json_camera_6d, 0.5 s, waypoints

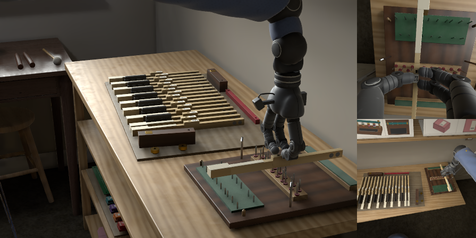R 250 86 1423, 1 93 37, -32 -34 88, 5, tips 0 -15 159, 15 13 160, -15 13 160. Base. Camera 714, -1 -93 -37
{"arm": {"position": [0.250, 0.086, 1.423], "rotation": [-0.948, 0.127, -0.293, -0.319, -0.344, 0.883], "gripper": 0.005, "thumb": [0.000, -0.015, 0.159], "index": [0.015, 0.013, 0.160], "middle": [-0.015, 0.013, 0.160]}, "base": [0.000, 0.000, 0.000]}

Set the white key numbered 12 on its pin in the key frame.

{"arm": {"position": [0.263, 0.088, 1.430], "rotation": [-0.947, 0.142, -0.288, -0.319, -0.312, 0.895], "gripper": 0.000, "thumb": [0.000, -0.008, 0.155], "index": [0.015, 0.007, 0.157], "middle": [-0.015, 0.007, 0.157]}, "base": [0.000, 0.000, -0.001]}
